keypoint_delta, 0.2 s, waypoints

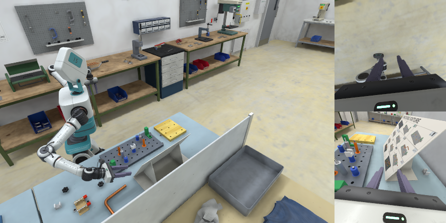R -282 1033 831, 77 45 46, 52 0 -86, 51. L -809 964 1807, 0 100 0, 82 0 58, 50. Base. Camera 1147, -1 56 83, 100 2 0

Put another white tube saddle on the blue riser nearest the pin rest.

R511501451500513497503514467 L500500500 B500500500
